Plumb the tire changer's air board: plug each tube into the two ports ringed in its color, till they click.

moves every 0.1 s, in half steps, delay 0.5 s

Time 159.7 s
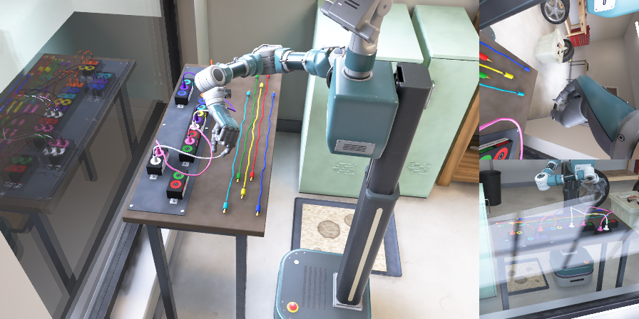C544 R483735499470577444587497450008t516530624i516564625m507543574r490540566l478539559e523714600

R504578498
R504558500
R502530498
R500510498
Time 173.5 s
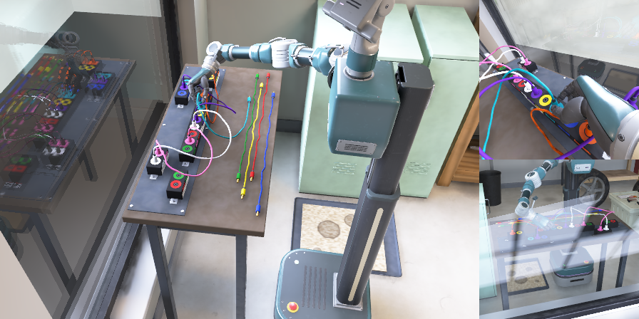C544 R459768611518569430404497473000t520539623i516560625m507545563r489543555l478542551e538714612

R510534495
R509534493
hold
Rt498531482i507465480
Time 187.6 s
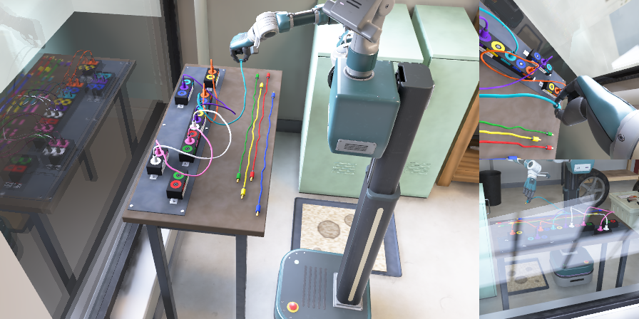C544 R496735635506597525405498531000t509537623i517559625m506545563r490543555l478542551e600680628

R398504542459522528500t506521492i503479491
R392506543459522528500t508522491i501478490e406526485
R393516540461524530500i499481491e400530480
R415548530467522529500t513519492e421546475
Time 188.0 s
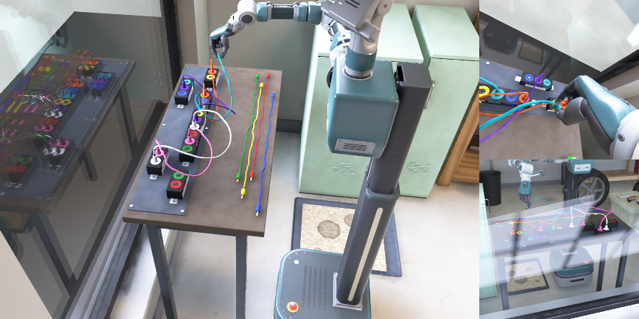C544 R474734643495599490412500547000t508537623i517558625m506545563r490543555l478542551e584685630

R447588517472520527500t515519494i500479490e446564477
R481602508482514518500e472564479
R498592502491508509500e478550482
R504572498
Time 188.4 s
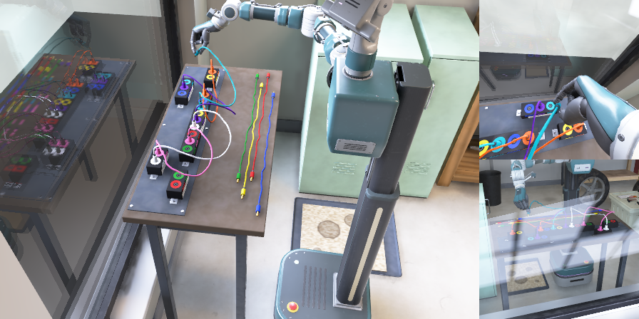C544 R451734651473589464420501560000t502541620i520555624m506545563r490543555l478542551e566691629

R502554496
R502536496t517516495i501484492
R504522496t516508499i500491496
R504508496t516506500i498493497
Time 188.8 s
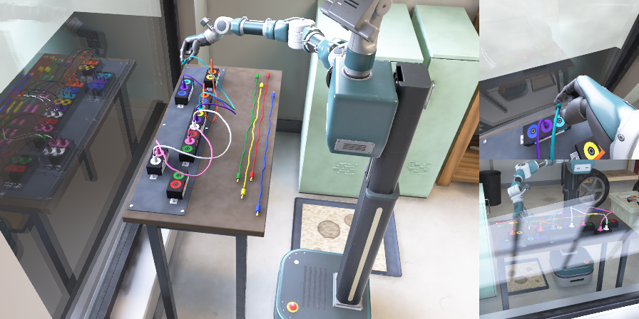C544 R440749654455576453428501569000t500542620i519553624m506545563r490543555l478542551e555701624

R504502496i496493497
hold
Rt511511498
R502498496t506513497
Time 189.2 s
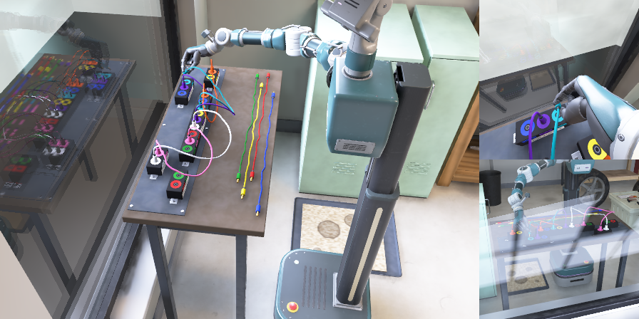C544 R440760654455576453428500570000t501545619i522552624m506545563r490543555l478542551e552707622

hold
Rt504514496
hold
Rt504514496
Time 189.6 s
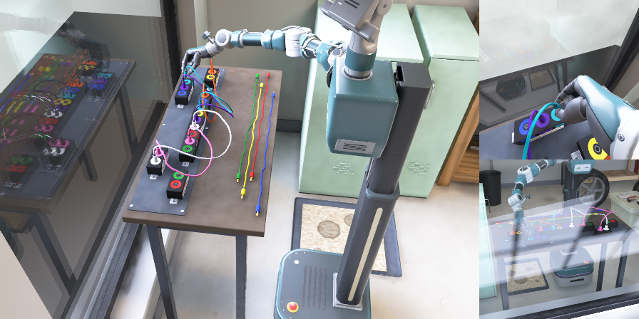C544 R441761654455576453428500570000t508536623i517557625m506545563r490543555l478542551e552708622

hold
hold
hold
hold
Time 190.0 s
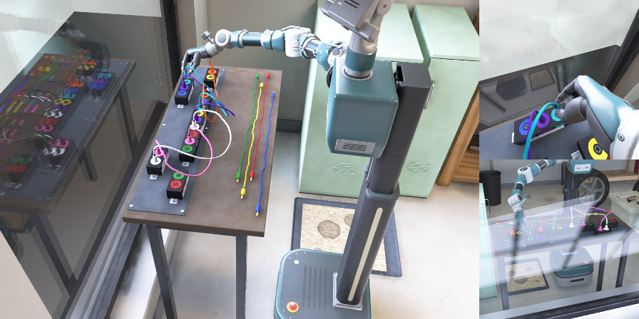C544 R440761654455576453428500570000t506536624i516557625m506545563r490543555l478542551e552708621

hold
R502500498492500497500
R502502498483500492500
R502502498479500490500
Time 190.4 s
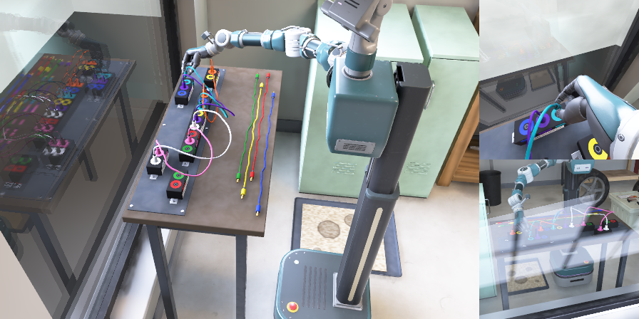C544 R440761654455576453428500570000t505537623i516557625m506545563r490543555l478542551e552708621

R502502498479500488500
R502502500479500488500
R502502498479500490500t506512496i502488496
R503500494487500493500
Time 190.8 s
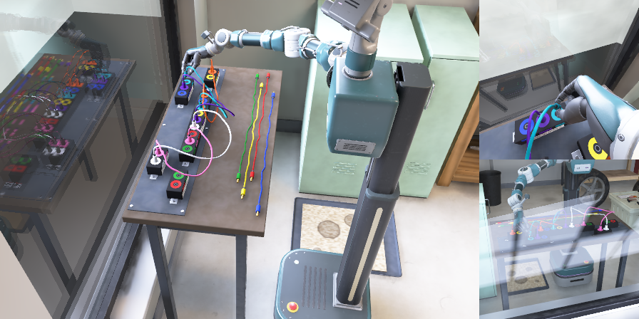C544 R440762654456575450428504570000t505537623i516557625m506545563r490543555l478542551e551708621

Rt505514496i502487495
Rt506512497i501489496
hold
R507496493500500500500
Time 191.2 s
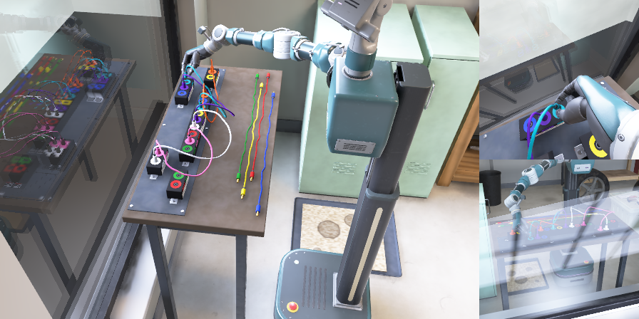C544 R440762655462569439429520568000t505537623i517557625m506545563r490543555l478542551e541708616

hold
R505496491
hold
hold
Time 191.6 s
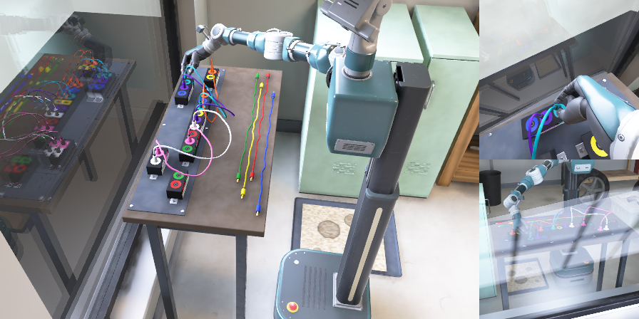C544 R440763655463568436430524567000t504538623i518556625m506545563r490543555l478542551e532706612

R505494491503500494500
R505492491509500487500
R503488490513500485500
R507490491515500485500
R505490491512500483500
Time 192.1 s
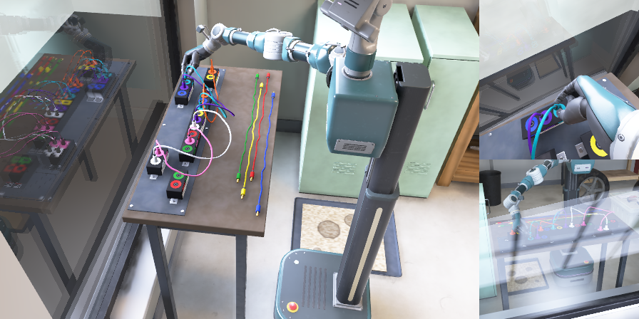C544 R440763655463568436429524567000t504538623i517556625m506545563r490543555l478542551e532706611

R503490492510502483500
R501492492507502489500
R503494494504500496500
hold
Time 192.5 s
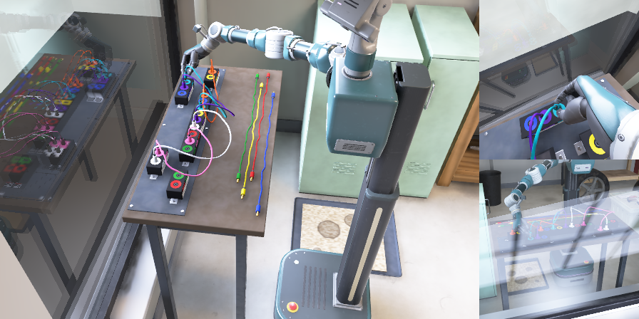C544 R440762654468573440431526568000t504538623i517556625m506545563r490543555l478542551e534705613

hold
hold
hold
R505494493500516500500
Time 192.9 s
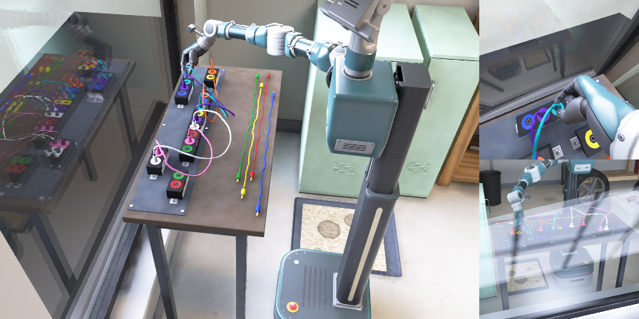C544 R440762654476580445434528570000t504538623i517556625m506545563r490543555l478542551e534702614

R507492493500532500500
R512492495500540500500
R507490493500540500500e536480521
R503492492500540500500
R503492492500536502500
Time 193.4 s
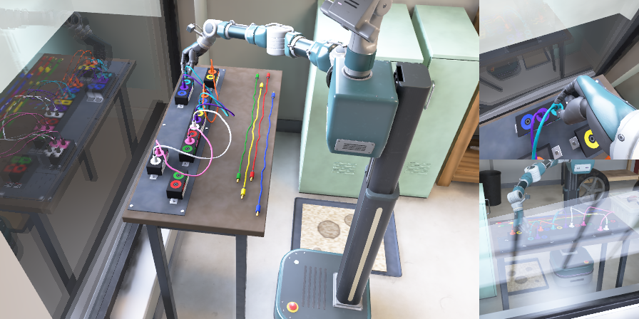C544 R440761654477580445434528570000t504538623i517556625m506545563r490543555l478542551e534702614

R503494494500524502500
hold
hold
hold
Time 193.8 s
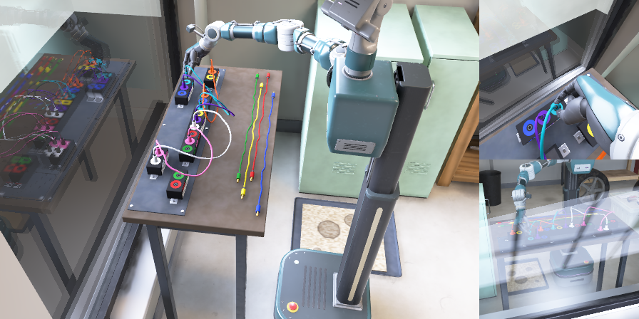C544 R441761654465581453453529584000t504538623i517556625m506545563r490543555l478542551e545699621

hold
R504500498497500508500
R504504500494500517500
R504506502492500519500
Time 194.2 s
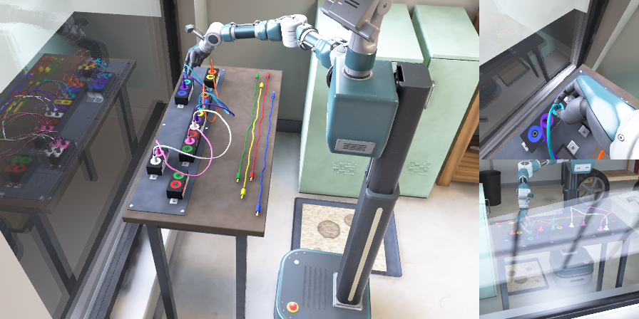C544 R441760654456581460468528591000t504538623i517556625m506545563r490543555l478542551e548697622

R502504500492500521500
R502506496492500521500
R502506496492500519500
R502502498495500513500
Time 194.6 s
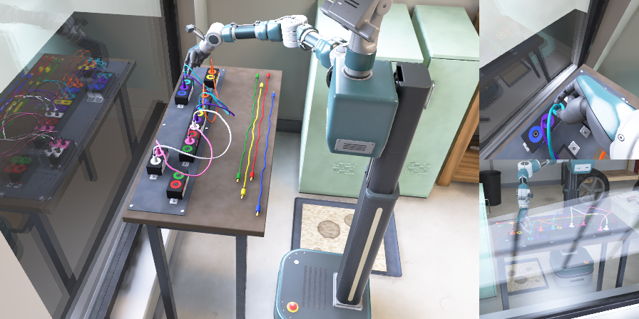C544 R441760654454579459467528590000t504538623i517556625m506545563r490543555l478542551e548697623

hold
hold
hold
hold
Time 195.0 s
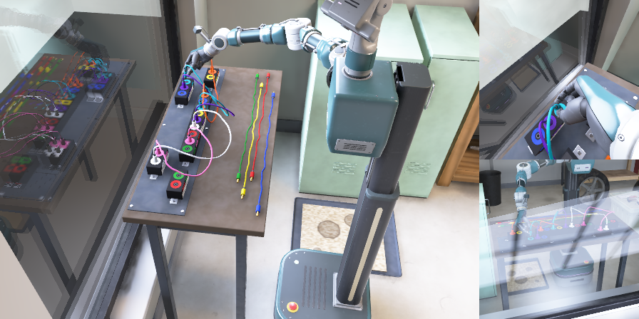C544 R440762654443569454463529589000t504538623i517556625m506545563r490543555l478542551e552700624

hold
R504496496503500492500
R504494496504500483500
R501490494506500477500
R501492494506502477500
R499492494506502477500t507513496i501488496
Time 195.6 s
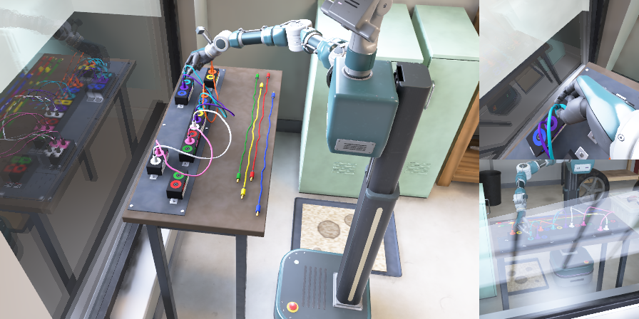C544 R440762654441566453462528588000t504538623i517556625m506545563r490543555l478542551e553702624

R502494496504500480500t507512497i501489496
R502494498503500486500
hold
hold
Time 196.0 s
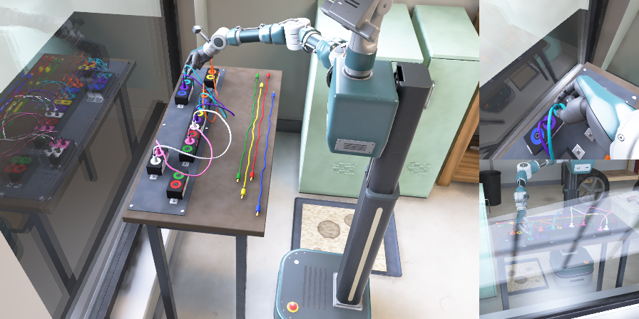C544 R441761654447572455465530589000t504538623i517556625m506545563r490543555l478542551e551700623

hold
hold
hold
R502500496
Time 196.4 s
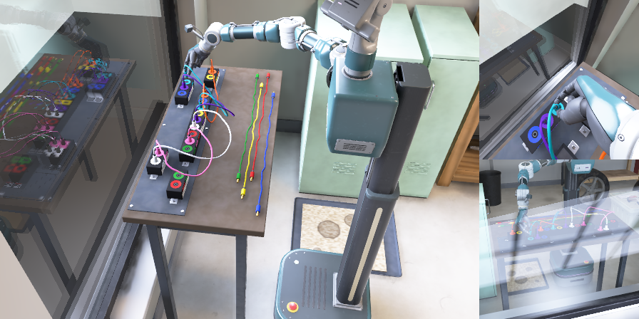C544 R441761654457580458470532590000t503538623i517556625m506545563r490543555l478542551e546698621

R502502496502500500500
R500504496504500500500
R500504496
R502504496
hold
R502500496
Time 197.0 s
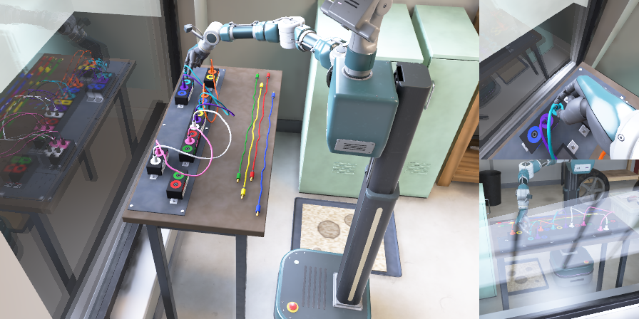C544 R441761654458580458470532590000t503538623i518556625m506545563r490543555l478542551e545698621

R502500496
R502502496
R504502496
R504502496
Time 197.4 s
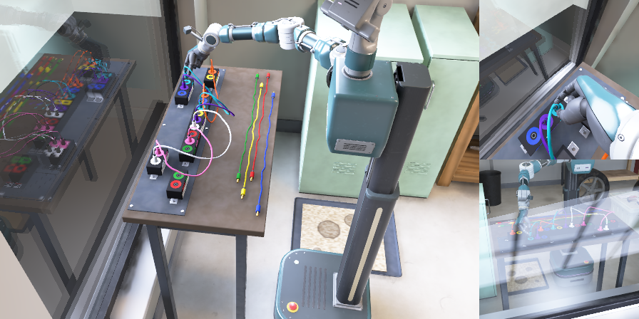C544 R440763654458581459470530591000t503538623i518556625m506545563r490543555l478542551e545698621

hold
R502502498
R502502498
R504504496
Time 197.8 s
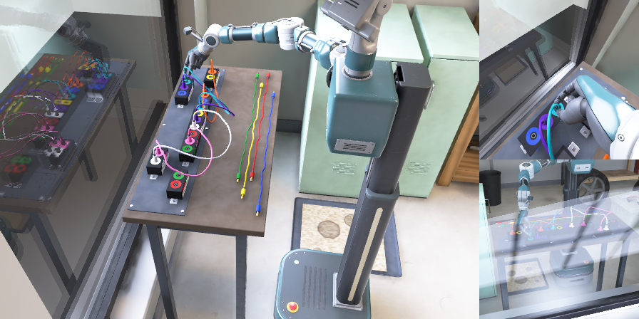C544 R440763654458581459470530591000t503538623i518556625m506545563r490543555l478542551e545699621

R504506496t506515495i501487495
R504508498t506518494i501485494
R504510498t507520493i502483493
R502498498500500500500t508524491i503480491
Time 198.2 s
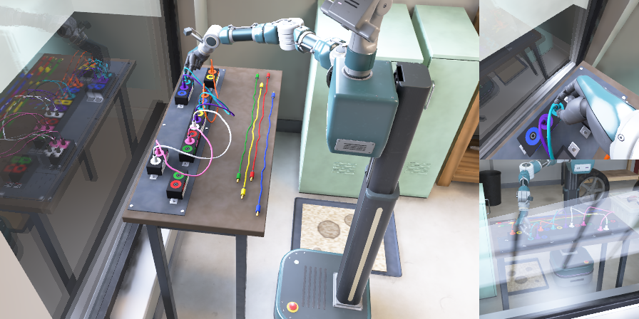C544 R440764654458581459470530591000t503538623i518556625m506545563r490543555l478542551e545699621

R504498498t509526490i503479490
Rt517523492i502480490
hold
Rt510507498i500498499
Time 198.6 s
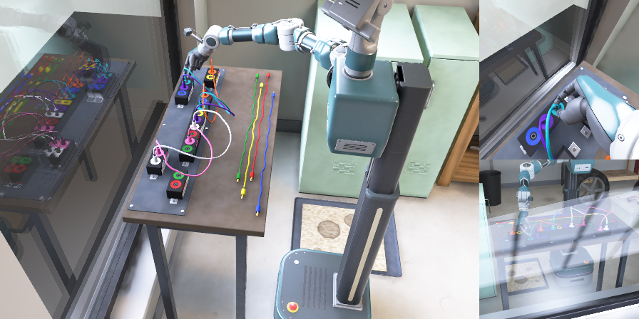C544 R440764654458581459470530590000t502538622i517555625m506545563r490543555l478542551e544699620

Rt508506498
Rt508508497i500498499
Rt508506498i501499500
Rt505486508i497517509m500498512r500497511l501497509
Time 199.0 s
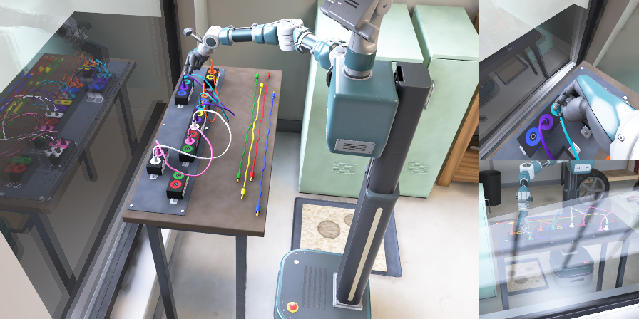C544 R440765654458581459470530590000t506555617i520536617m506546562r490543555l478542551e545700621

Rt505487508i498516507
R504494496500500498500t505488505i498515505
R504486498t506494503i500509503m500500501r500500501l500501500
R502478498t505494502m500500498r500500497l501501498
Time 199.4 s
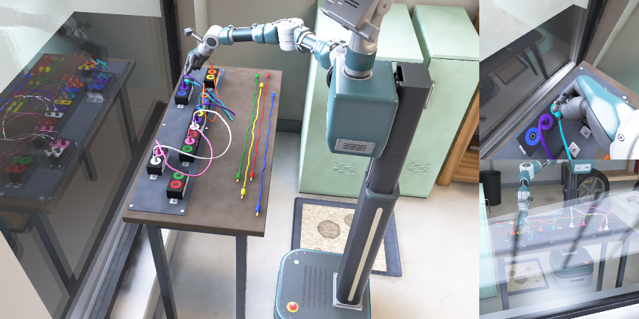C544 R440764654458581459470530590000t509555617i520535616m506546562r490543555l478542551e545699621

R496480498502500500500i500508504m500500497l501500497
R494488499502500498500i500508504m500500497r500500497l500500498
R496494496t504494503i501508504r500501498l500500498
R500496498m500500498r500501498
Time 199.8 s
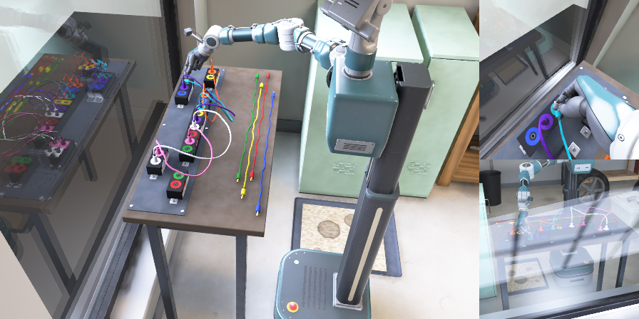C544 R440764654458581459470531590000t508550622i519541620m506544573r490540566l479539559e545699621

hold
hold
R504494496t503495501i501506502m500499499
R502472496500498500500t502493502i501507503m500499500
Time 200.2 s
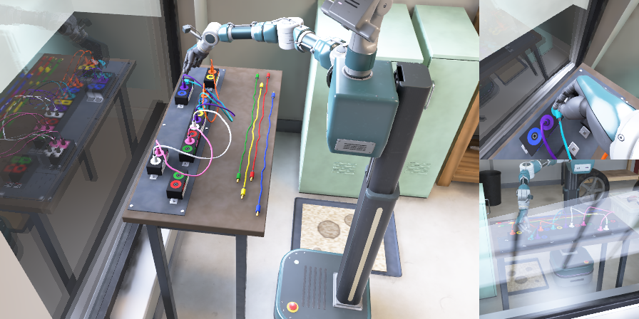C544 R439761654459582459470530591000t508550621i519542620m506544571r490540563l479539556e544698620

R502448498502494498500t502487502i500512503m500500502r500500502l500500502
R500446498511480491500t502482503i500517503m500500505r500501503l500500504
R500462496518464482500t502484501i498515501m500500505r500501503
R495476492524454478500t502491501r500500502
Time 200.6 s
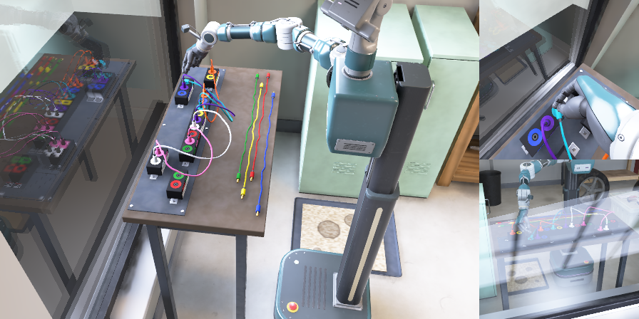C544 R439761655459582459471530591000t509549622i520545622m506544569r490541561l479540555e543698620

R495480492528452479500t502496500i498504500
R497482492530450483500t502499500i498501501r500499501
R501482494531450485500
R501482492533450489500t501500500i498500500r500499501
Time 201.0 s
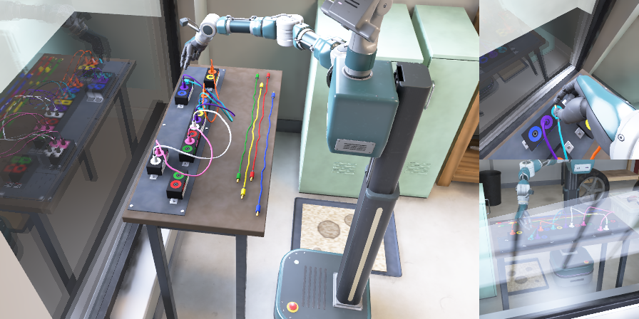C544 R439753655466585460463528589003t511534625i520560625m506544572r490541563l478539558e543695621

R501482492533448493500e500490500
R505484491534448497500t501500500e511490511
R509486491534448499500i499500500
R513490491534446503500i499499500
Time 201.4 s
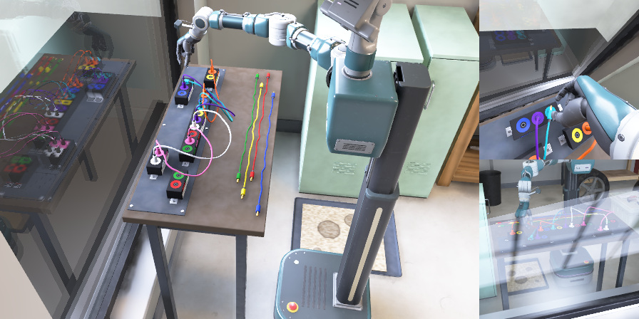C544 R439750654491595470438518576012t513528625i518566626m506544574r490541565l478540559e536693617

R513494493535446505500
R515502492533446509500
R513506493531444511500
R513510493530444515500
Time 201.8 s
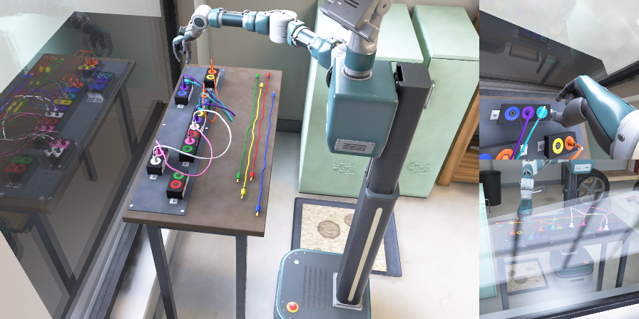C544 R439747654503600492415507552012t514528625i516566625m506544574r490540566l478540559e537690618

R511514493528444517500
R511514493526444520500
R510514495526444520500
R508514497524444522500
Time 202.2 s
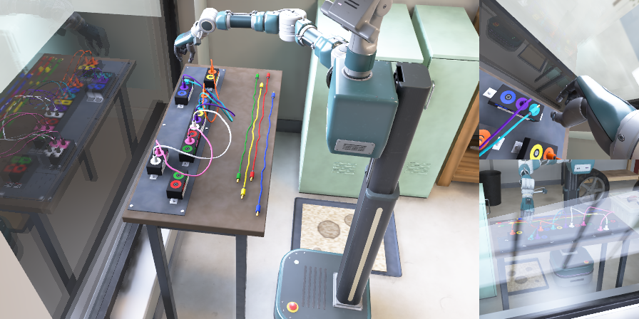C544 R441747654497599516401494516012t514528625i515565625m506544574r490540566l478540559e545691622

R508516499522444522500e507558489
R510520499518446524500e496570482
R510528497514448523500
R506534497510464517500
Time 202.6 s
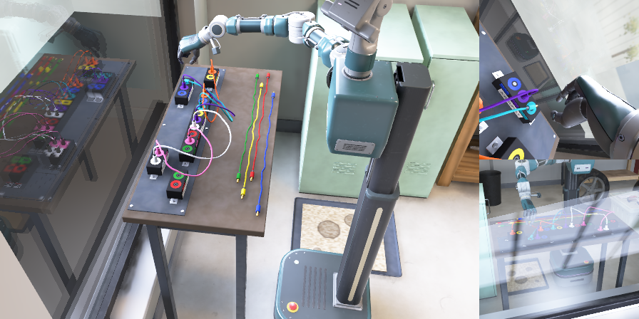C544 R442749654476592530405483475012t514528625i515565625m506544574r490540566l478540559e554695625

R502540496505482510500
R502534496
R502520496
R502508498
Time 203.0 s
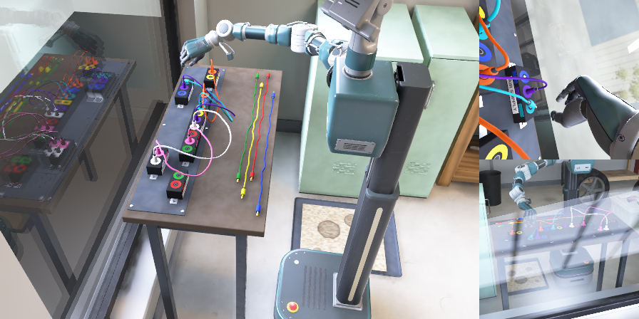C544 R443753654450582528424475439012t514528625i515565625m506544574r490540566l478540559e557705624

R504506498
hold
R504500496
R502498496
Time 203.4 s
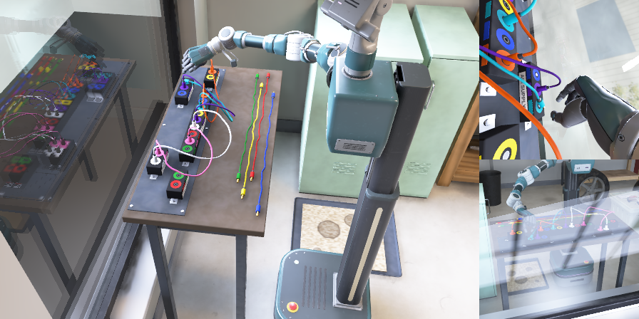C544 R443760654442578524434472430012t514528625i515565625m506544574r490540566l478540559e553712620

hold
hold
hold
R503514488504498502500
